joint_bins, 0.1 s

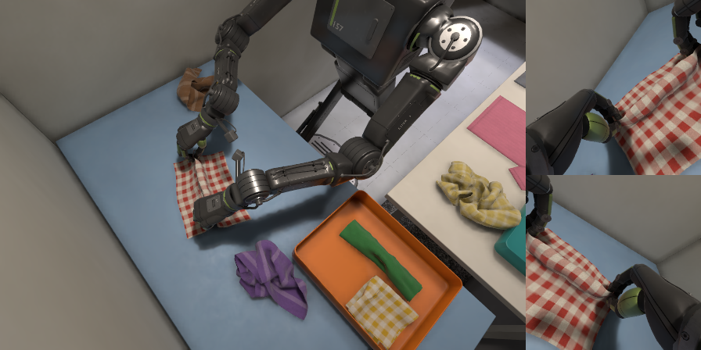R joints 44 21 -56 89 9 -82 67, 572 -117 55, 7 -1 -100, 96 -27 7, 0, tips 16 42 123, 23 56 125, 7 54 124, -10 43 56, -22 42 51. L joints 46 6 -28 61 30 -60 -9, 649 73 55, 5 -3 -100, -87 49 -6, 0, tips 17 -43 122, 24 -55 125, 6 -53 124, -10 -43 56, -22 -42 51. Torso joints 440. Base. Camera 745 349 830, -34 -32 -88, -76 65 5

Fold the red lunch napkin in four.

129 128 129 129 129 126 127 0 128 128 128 128 128 128 128 128 128 128 128 128 128 128 128 129 128 128 130 128 126 129 0 128 128 128 128 128 128 128 128 128 128 128 128 128 128 128 128 128 128 128
